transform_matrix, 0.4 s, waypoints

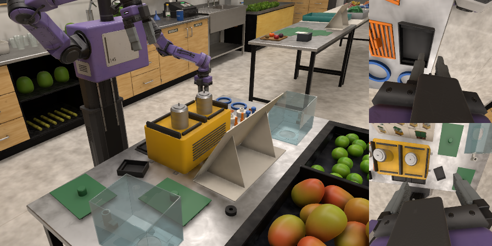R 494 -188 512, 23 8 -97, 30 -95 0, 94. L 286 419 73, 0 0 -100, -100 -5 0, 26. Base. Camera 1255 -886 718, -58 68 -45, 77 64 -4
right matrix: 0.925 0.297 0.235 0.494 0.287 -0.955 0.076 -0.188 0.247 -0.003 -0.969 0.512; gripper: 0.094
left matrix: 0.045 -0.999 -0.004 0.286 -0.999 -0.045 -0.003 0.419 0.002 0.004 -1.000 0.073; gripper: 0.026
base: 0.000 0.000 0.000

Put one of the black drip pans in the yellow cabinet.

right matrix: 0.925 0.297 0.235 0.494 0.288 -0.955 0.076 -0.188 0.247 -0.002 -0.969 0.512
left matrix: 0.046 -0.999 0.003 0.286 -0.999 -0.046 0.004 0.419 -0.004 -0.003 -1.000 0.020
